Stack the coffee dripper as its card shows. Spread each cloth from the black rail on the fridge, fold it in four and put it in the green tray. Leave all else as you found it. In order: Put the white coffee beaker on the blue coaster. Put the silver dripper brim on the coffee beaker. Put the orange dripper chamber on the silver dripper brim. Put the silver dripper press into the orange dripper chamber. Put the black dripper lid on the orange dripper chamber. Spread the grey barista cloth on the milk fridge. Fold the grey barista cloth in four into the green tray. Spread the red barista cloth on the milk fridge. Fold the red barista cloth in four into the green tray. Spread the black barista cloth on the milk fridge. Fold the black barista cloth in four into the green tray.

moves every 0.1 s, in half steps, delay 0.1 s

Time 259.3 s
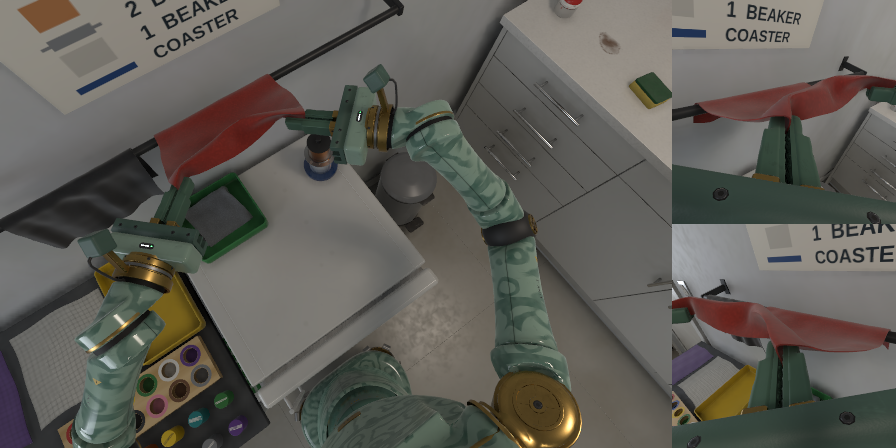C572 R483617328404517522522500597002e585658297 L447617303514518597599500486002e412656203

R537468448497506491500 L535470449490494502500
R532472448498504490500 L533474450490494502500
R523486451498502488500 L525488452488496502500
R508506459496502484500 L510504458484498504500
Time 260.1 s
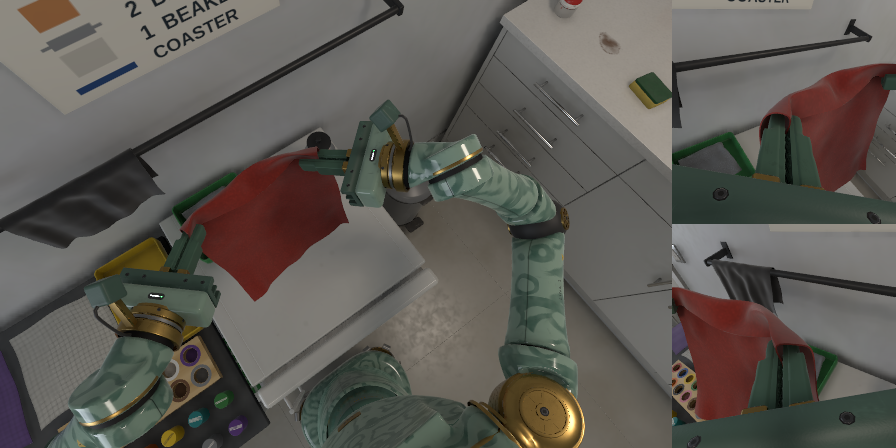C572 R486622312410538523525500597002e589649298 L449622286510538592599500489002e405648197

R463560497497496486500 L463558498485504501500
R462560501498498488500 L462558501488504502500
R462560501498498488500 L462560501488504502500
R462560501498496488500 L462560501488502502500e498532482
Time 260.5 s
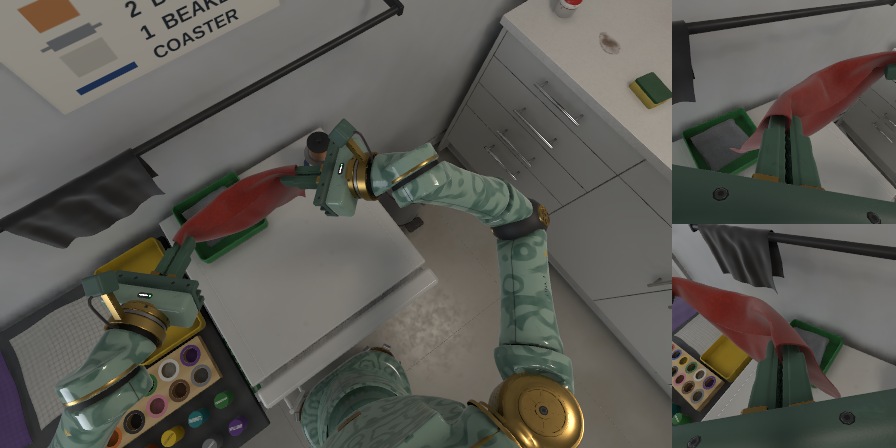C572 R477635312414548519522500598002e582653299 L441635286513547587599500485002e403654191

R465558504498496488500 L463558503488502502500
R468558505498498490500 L468558505488504502500
R473556508498498490500e471524498 L473556508488502502500
R478550510497498491500 L476552511490500502500
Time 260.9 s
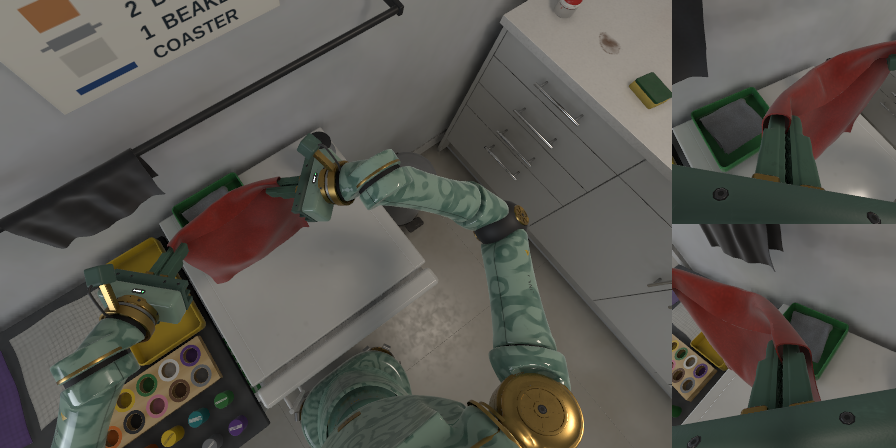C572 R470648313418555516519500598002e576657299 L433648288514555582599500483002e403660188

R483542511497498492500 L483542511492502501500
R486536509500500494500 L486536509494502502500
R491526505501500496500 L489526506496500501500
R495518504499500496500 L492518503496500501500
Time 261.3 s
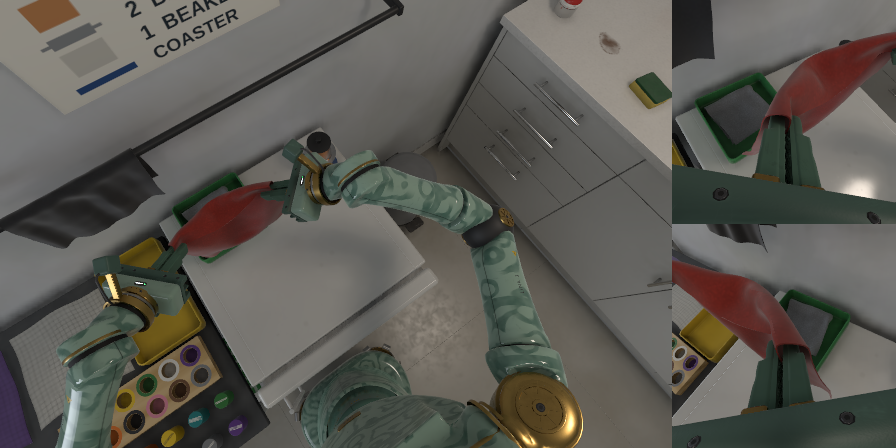C572 R466657315421559515518500598002e572660298 L430657290514559579598500482002e404663188

R498508501499500498500
L500502500
hold
hold
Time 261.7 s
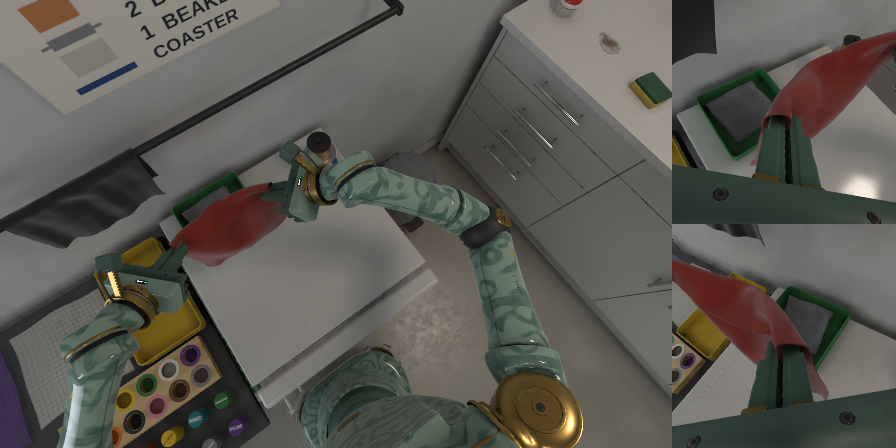C572 R466658316421560515518500598002e572660298 L429658290514560579598500482002e404663188

hold
hold
hold
hold
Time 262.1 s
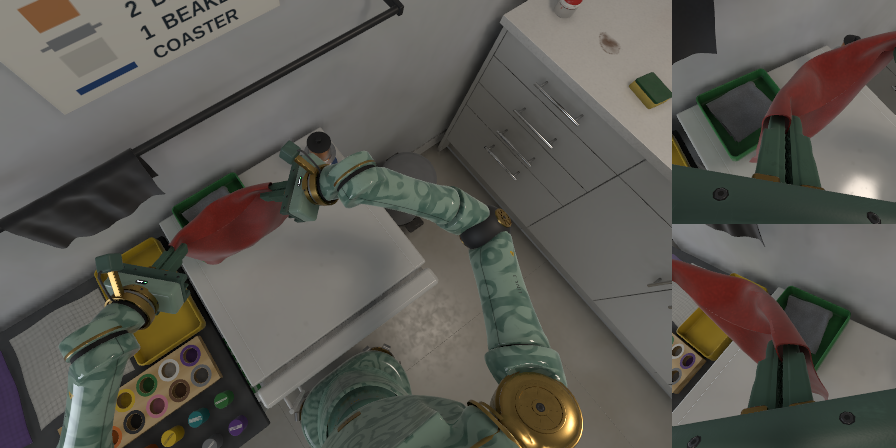C572 R466658316421560515518500598002e572660298 L429658290514560579598500482002e404663188

hold
hold
hold
hold
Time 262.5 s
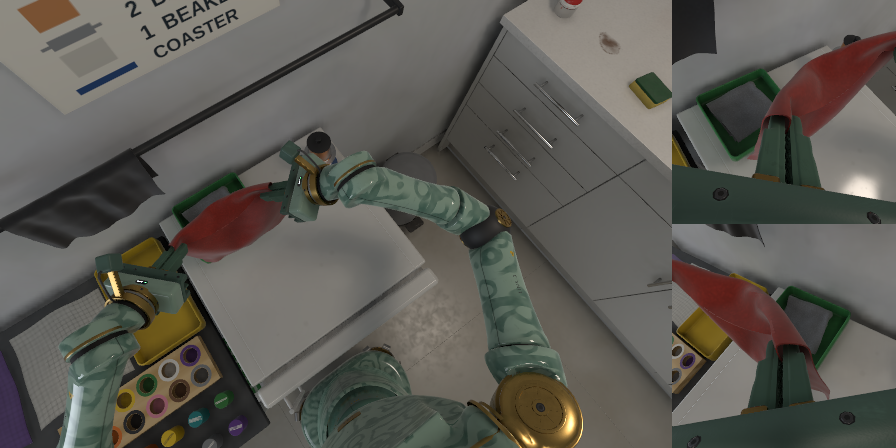C572 R466658316421560515518500598002e572660298 L429658290514560579598500482002e404663188

hold
hold
hold
hold
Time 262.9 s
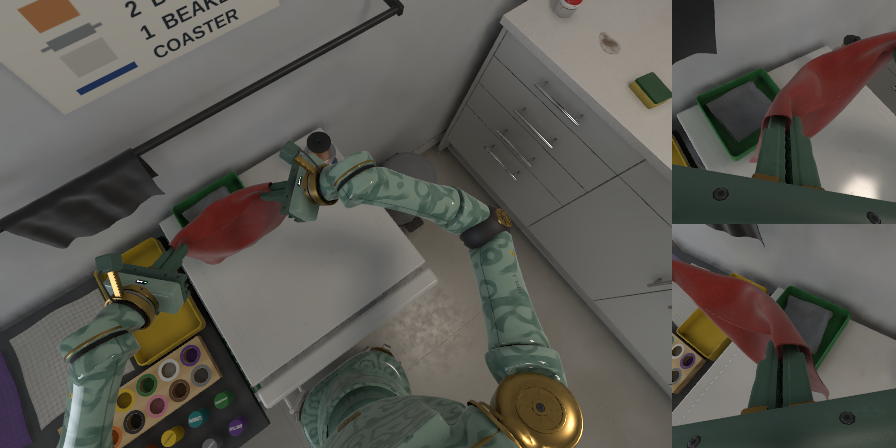C572 R466658316421560515518500598002e572660298 L429658290514560579598500482002e404663188

hold
hold
hold
hold
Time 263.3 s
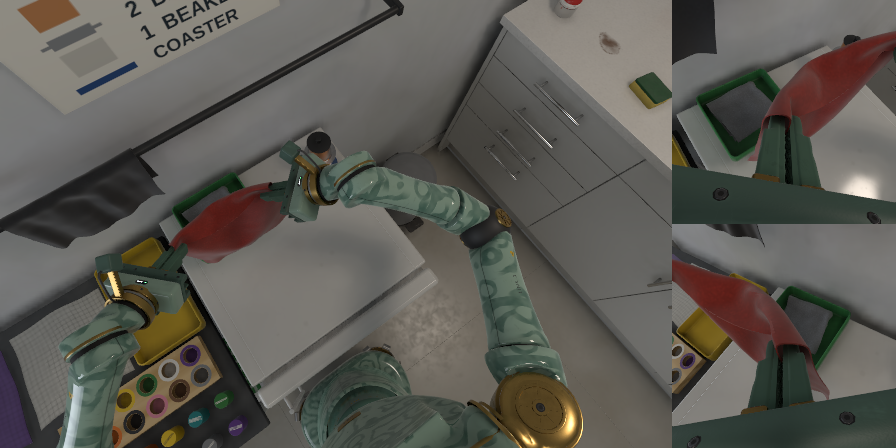C572 R466658316421560515518500598002e572660298 L429658290514560579598500482002e404663188

hold
R499514503499500498500 L499512503
R496530508501498496500 L496530506497502499500
R493548511500498494500 L493546509494504500500
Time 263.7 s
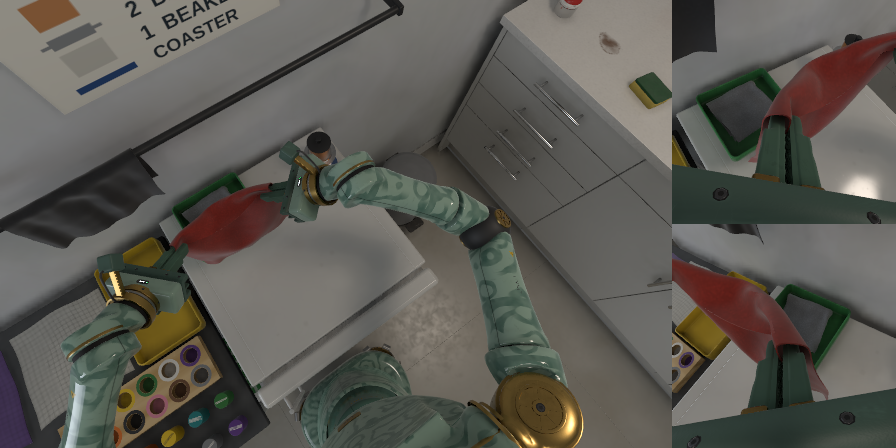C572 R465661317422561514518500598002e571662298 L429661291515561578598500482002e405665188

R493560511499496492500 L491558512492504503500
R496568506499494492500 L496568506492504503500
R500572500499494492500 L500572500492506501500
R506568494497494492500 L504570494490506502500
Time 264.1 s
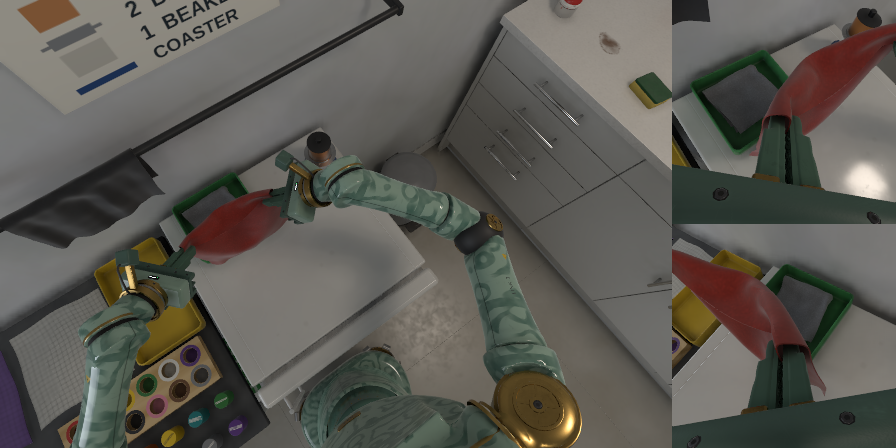C572 R464676318426566511514500599002e571667296 L427676293517566573597499478002e407670187

R509562488495496491500 L507562489489504500500
R512550485491502493500 L509548484491498493500
R511536483485508495500 L510536481490492489500
R512526481483514495500 L512526481489486487500
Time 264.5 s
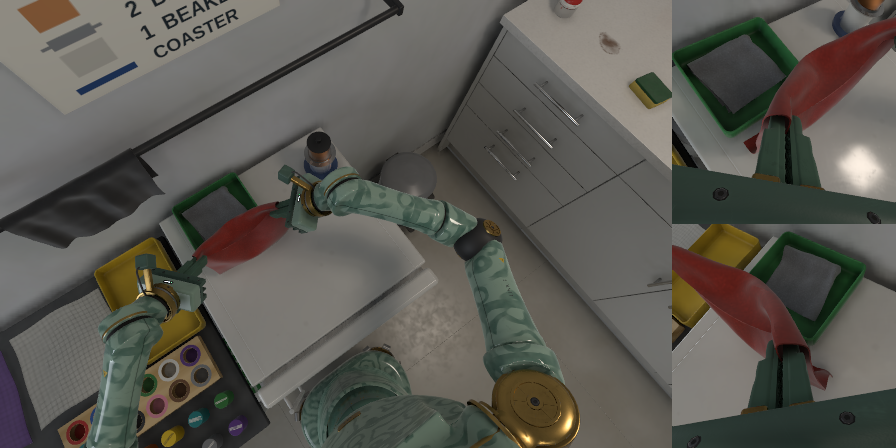C572 R466688316429570506515506599002e572671295 L429688290519570568598493479002e407674185

R515520482482516496500 L512520481490484484500
R515520482480516497500 L512518481489484483500
R512520481480516497500 L512520481489484483500
R512518481480516497500 L512520481489484483500
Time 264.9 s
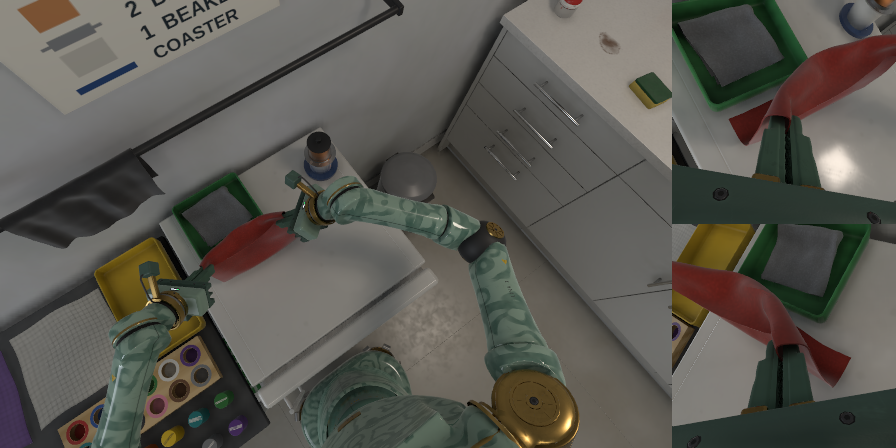C572 R469693312432573504528520594002e575672294 L432692286520573565598480492002e407675183

R512518481480516497500 L512520481489484483500
R513520483482516496500 L515518482489484483500
R515520482482516496500 L515520482489484483500
R514520480480518497500 L512520481489484483500
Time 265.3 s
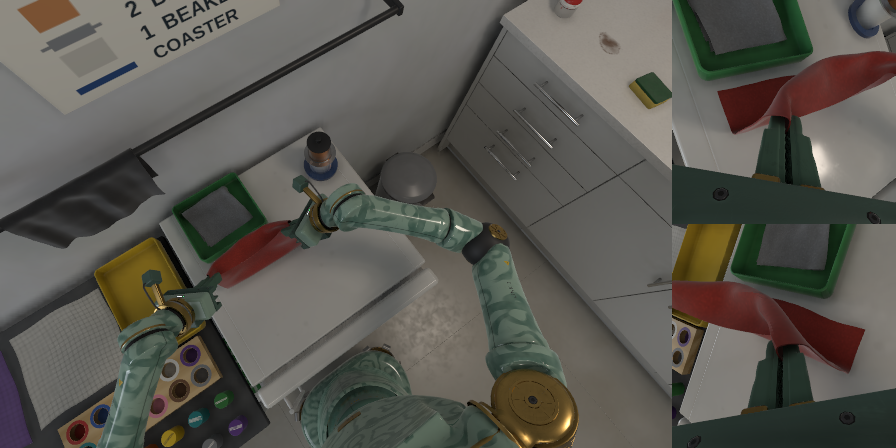C572 R472697308435576502540533586002e577673293 L435697282522575562594467507002e407677180

R512518481480518497500 L512518481489484483500
R512518481480516497500 L512518481489484483500
R512520481482516496500 L512520481489484483500
R513520483482516496500 L514520480490484484500e505516490
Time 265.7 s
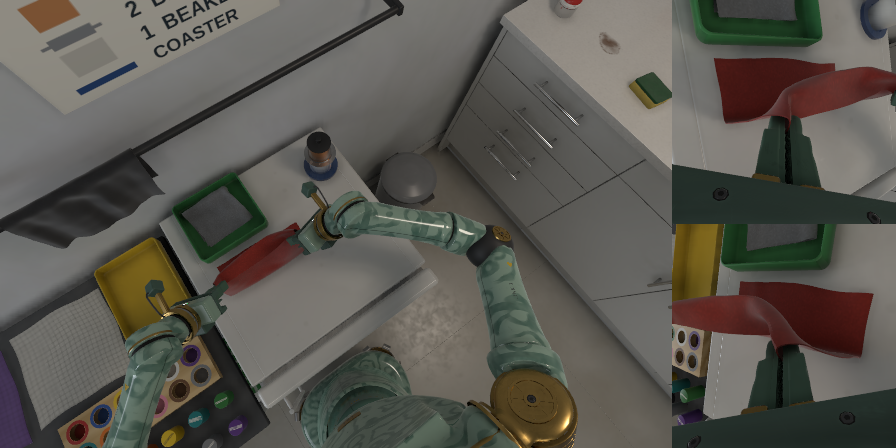C572 R475702304437577498551544574002e579674292 L437702278525577559587455522002e407679178

R513518483480516497500 L514520480490484484500
R514518480480516499500 L513520483489484483500
R514520480482518498500 L513518483489484483500
R514520480482516496500 L514520480489484483500
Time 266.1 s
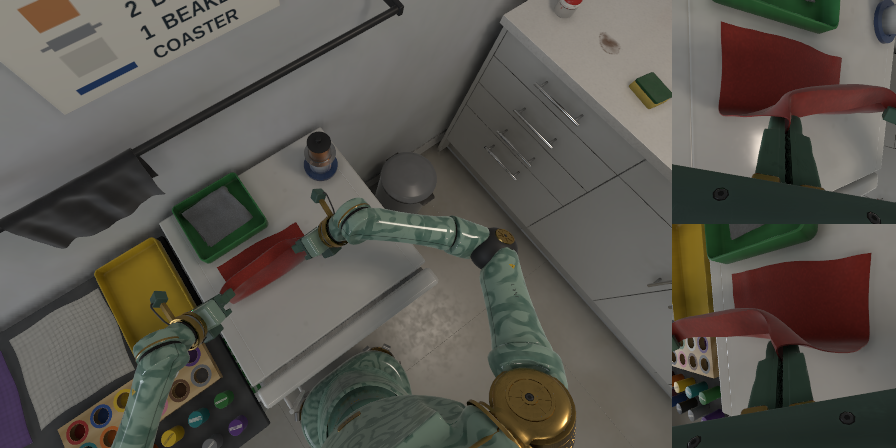C572 R477706300438578495561553559002e582676291 L440706274528578556577447536002e408682175

R513522478482514496500 L515520477490486484500
R518526472483510495500 L518524472489490487500
R525532463486506497500 L523532464490496491500
R531536457490500495500 L529538457493500492500
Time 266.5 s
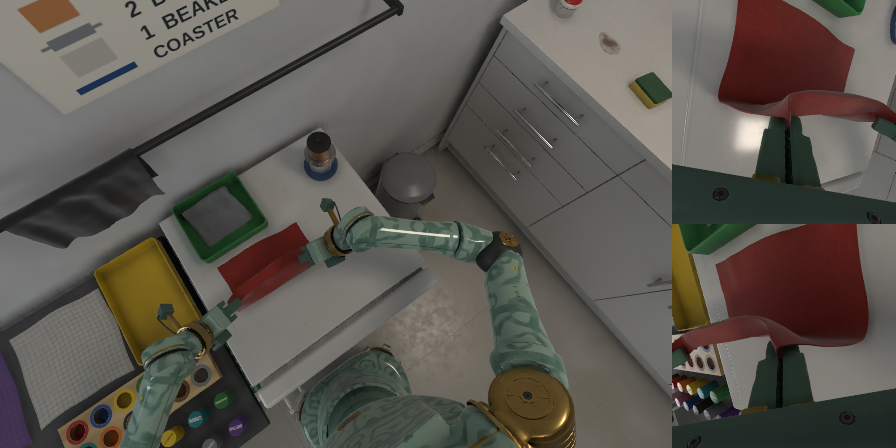C572 R481712293440579490567557547002e586678289 L444712268531579552568443546002e408684171

R533542452492496495500 L535542449494504494500
R535544449492494496500 L534544447492506496500
R535542449494494496500 L535544449492506495500
R534538454494494494500 L532538452494506494500
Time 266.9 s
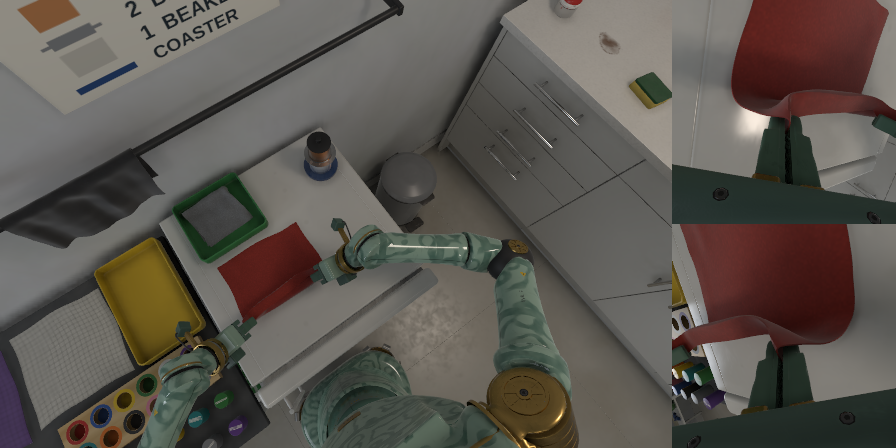C572 R489722283443580483567557546002e593681286 L452722257536580547567442547002e410688163

R531534457494494494500 L530532455494506496500
R528524460494496496500e522510484 L525524459495506498500
R524516468495496498500 L522516467495504498500
R518510474 L518512474497502497500
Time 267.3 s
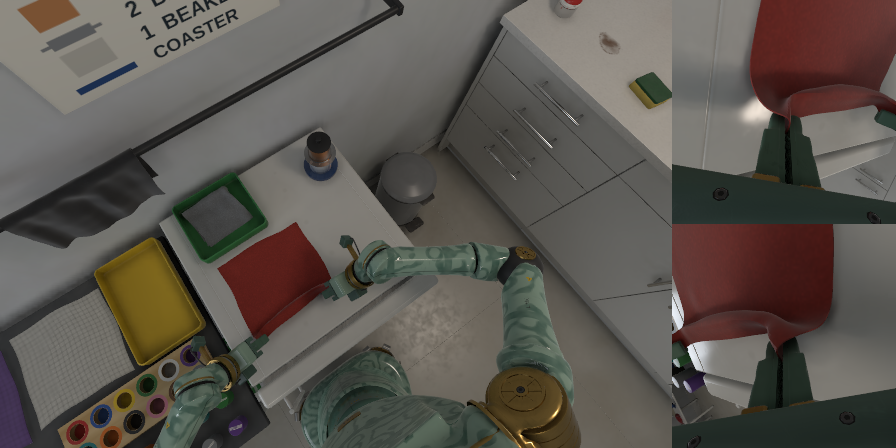C572 R496728273446581477567557547002e597682282 L458728247541581542567442546002e410690157

R513508483497498499500 L512506481497502499500
R507504491 L504502488
R503500497 L501500496
hold
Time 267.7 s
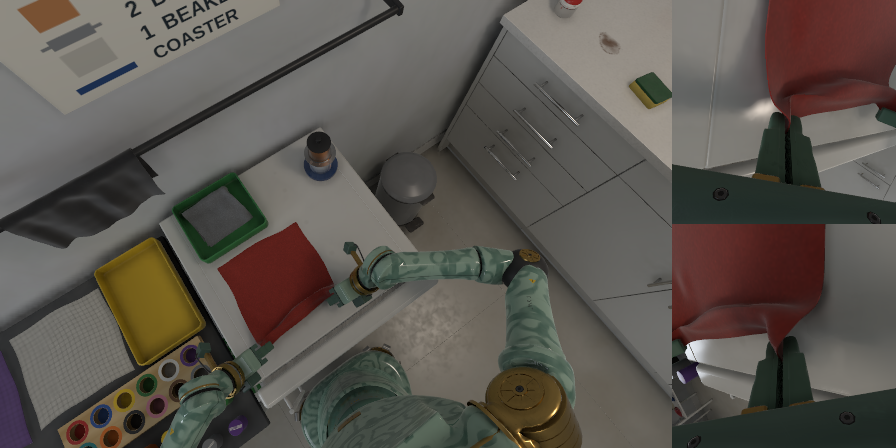C572 R497729271447581476567558547002e599683282 L459729245541581541567443546002e410690155

hold
hold
hold
R501500502
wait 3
R507500491499500498500 L505502492
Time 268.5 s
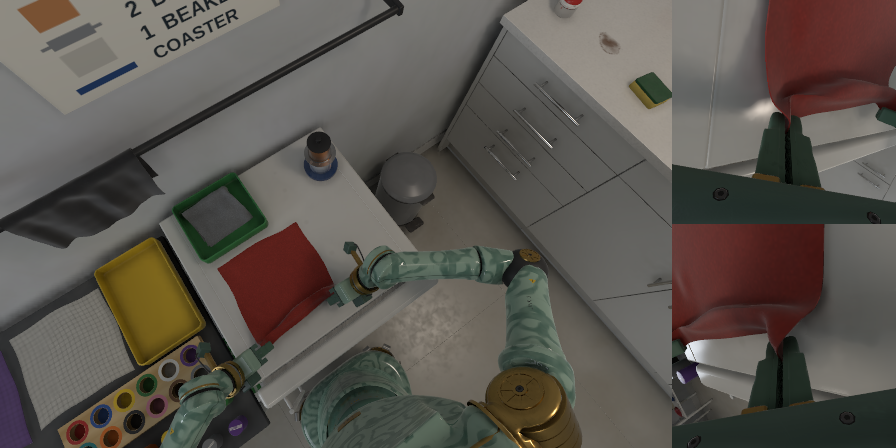C572 R497729272447581476567558547002e599683282 L459729245541581541567442546002e410690155

R513500483 L510504481497500499500
R518502479499500498500 L515504476497502499500
R519504476 L516504475
R518504479 L514504480
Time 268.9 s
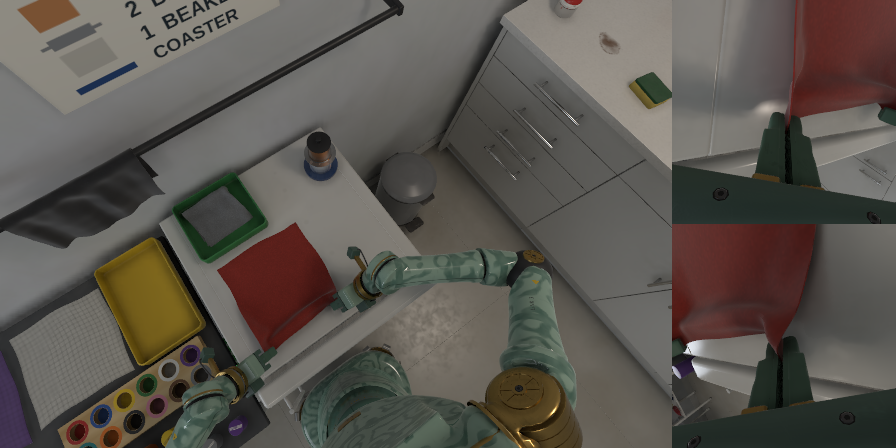C572 R501730267448582476568557546002e602682281 L462730241542582540568443546002e411690153

R513502484 L510502486
R507500491 L505500490
R504500499 L501500496
hold
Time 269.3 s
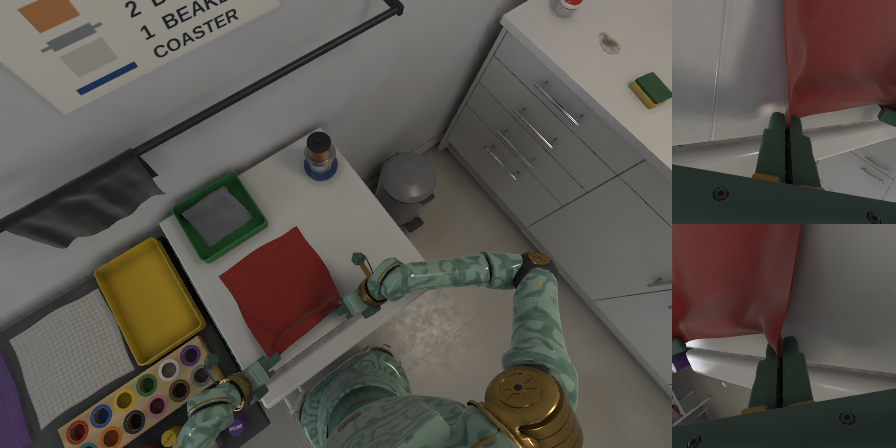C572 R502730265448582475568557546002e603682280 L464730239542581540567443546002e411690151

hold
R503498501500498500512 L499498498500500500512
R503496503498498501513 L499496496498500501513
R503494503 L497494497
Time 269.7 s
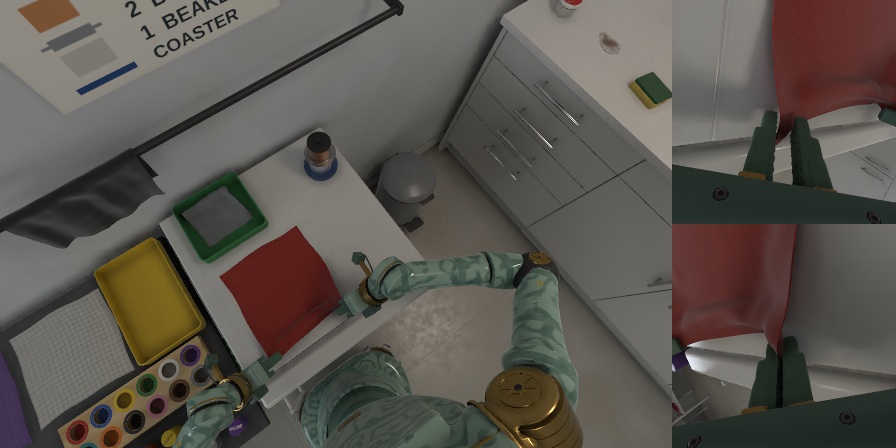C572 R503730266448581474567558547015e604681280 L464730238542582539568443547015e411690151

R508494504 L494492496
R515488507 L486488490
R523482515501500497506 L476484485500500500506
R528474530504500494500 L463474486497500503500
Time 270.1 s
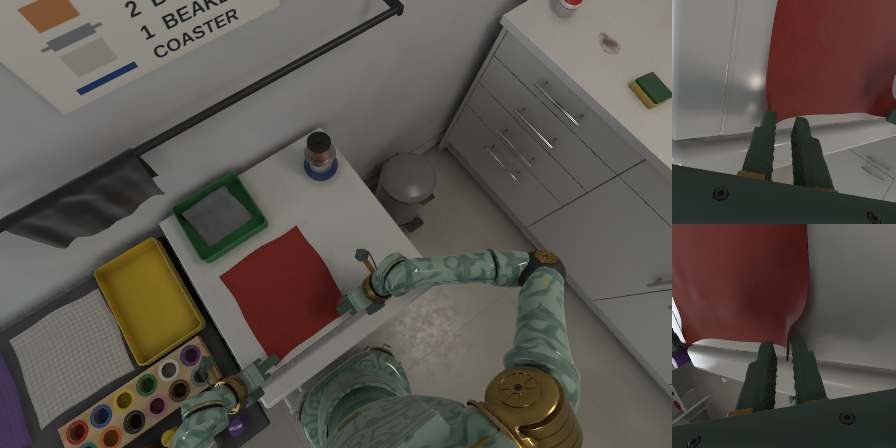C572 R507727269449582475568556547021e607678281 L459727236542582539568444547021e408687149

R530466540507498491506 L454466489493502511505e478470499
R523464547510494488500 L455464499491506516500
R512470545512488485500 L463470509492514518500
R502482533511478490500 L476484515495524517500
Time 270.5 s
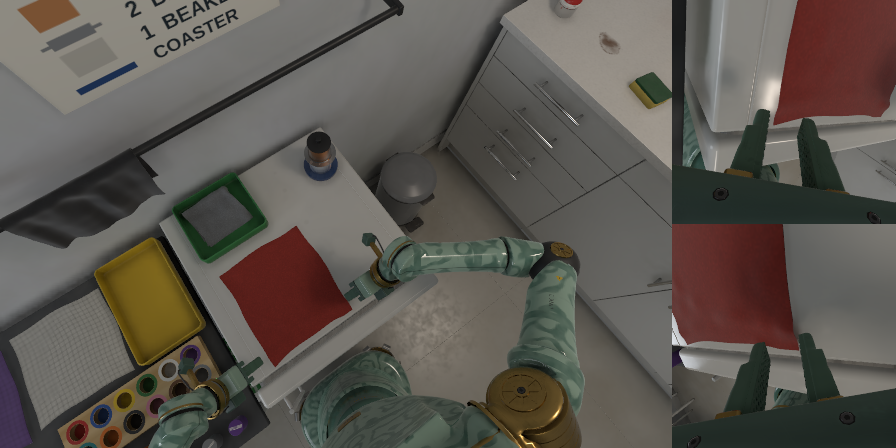C572 R511720277457588479570547554027e607671284 L451720236535588533576453546026e404681152

R492494520511470494500 L487494517498530513503
R488498515511468494500 L493498515500530511500
R488498513511468496503 L493498515500532511500
R490500512511468496500 L494500517500532511500
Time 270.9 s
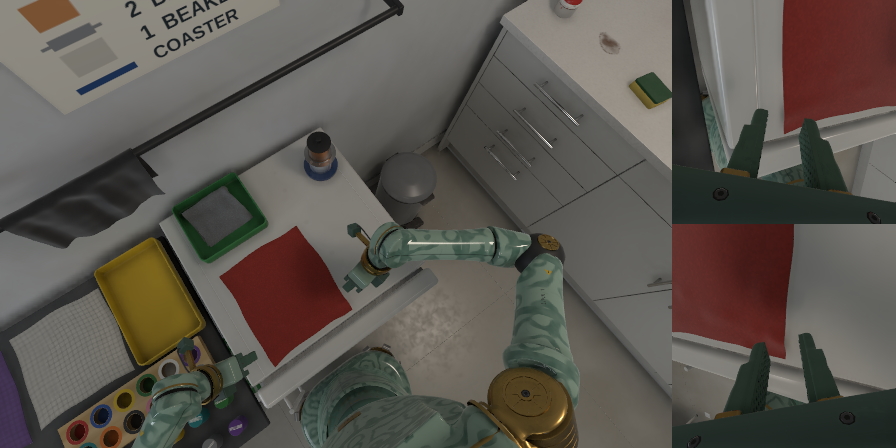C572 R509720282466591477556539573030e600672288 L448720240533591524588461526029e403679160

R490498514511468496500 L494498517500532511500
R489498517511468496500 L494498517500532513500
R490498514509468497500 L494500517500532513503
R490498514509468497500 L491498516502532510500
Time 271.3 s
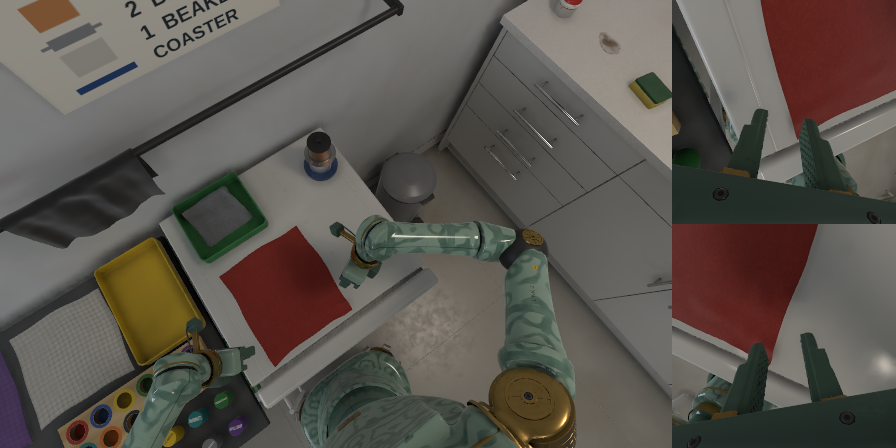C572 R506719285474594477537531588030e593672290 L447720244530594516595469503032e404678169

R488498515511468496504 L491498516502532510500
R488498515511468496500 L494498517500530513500
R489498517511468496500 L494498519500530513500
R488500515511468496500 L494500517500532511500
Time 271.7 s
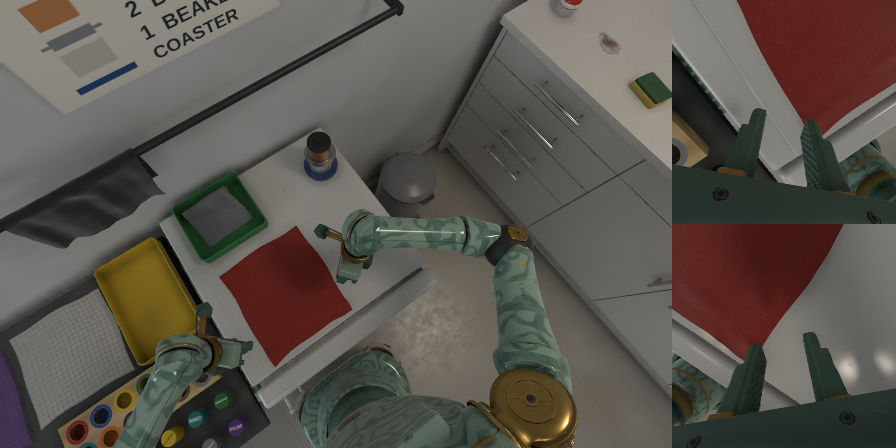C572 R504719289482596480514523596034e586672293 L445719248524597509595478480032e405676176

R487502511511468496500 L494502517500532511503
R486502509511470496500 L496502518502532512500e515504531
R484504510511468496503 L500504517502532512500
R486504509511468496500 L500504517500530513500
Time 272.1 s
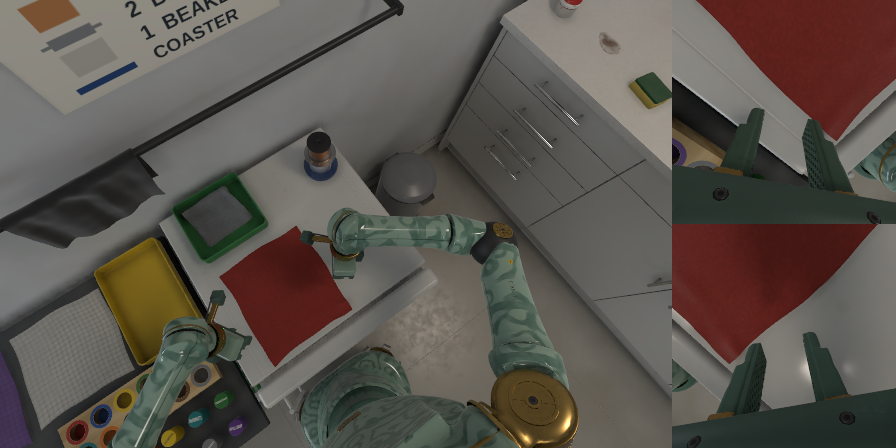C572 R501720291490598485490514599037e578672294 L444720252518598504589486456035e408677183

R484504510511468496500 L498504518500532513500
R484504510509470497500e470510498 L499504520502532510500
R484504508509470497500 L499504520502530510503
R486504507509472497500 L497504516502528510500
